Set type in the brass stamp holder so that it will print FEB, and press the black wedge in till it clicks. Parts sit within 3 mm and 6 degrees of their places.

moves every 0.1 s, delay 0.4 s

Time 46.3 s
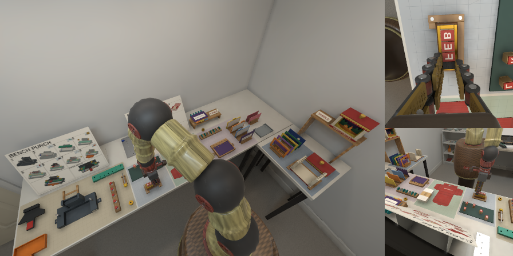C550 R443739343499600502450498587019e474573316

R502498499
hold
hold
R501497499501500500510
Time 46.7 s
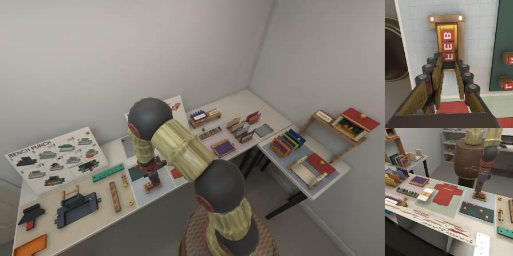C550 R444739342499600501450498587019e475573315

R501497500500500500509
R501498500
hold
hold
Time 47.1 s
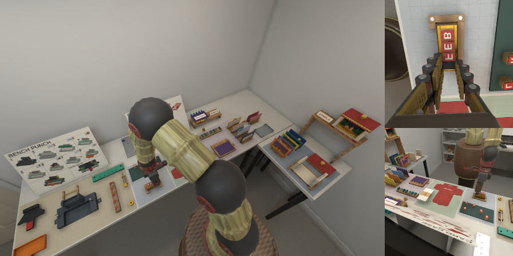C550 R445739341499600502450498587019e477572314

hold
hold
hold
hold
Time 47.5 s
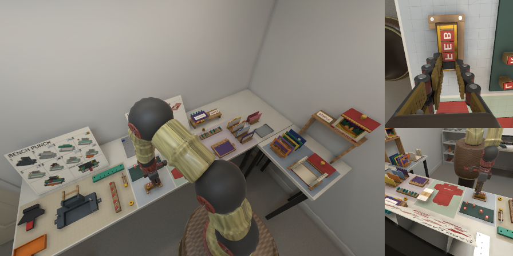C550 R445738341499600502450498587023e477572314

hold
R502493499
R502487499500500500540
R501478500500500500540
R501471500499500500540
R500466499499500499540
R500466498499500499540
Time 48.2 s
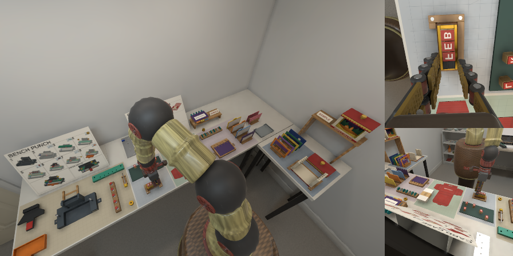C550 R445738341499600502450498587028e477571314

R500472499499500500540
R501482499499500500540
R501491500499500500533
hold
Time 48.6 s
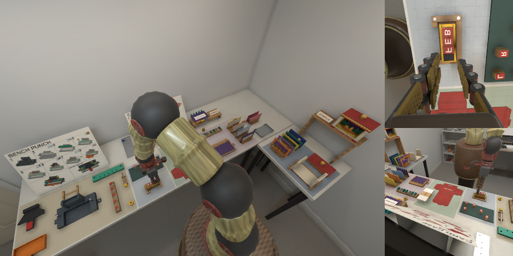C550 R445727341499600501450499587031e482564310

R501498500500500500500
hold
hold
hold
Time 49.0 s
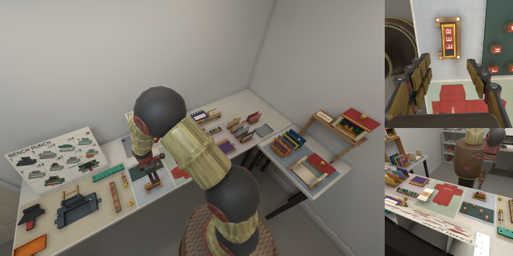C550 R444719341499600500450500587064e485559307

hold
R501499500
hold
hold
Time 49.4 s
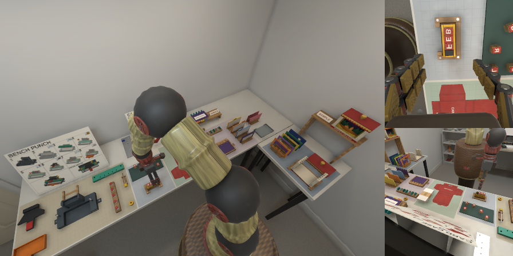C550 R445719341500600500450500587080e485559307

hold
hold
hold
hold
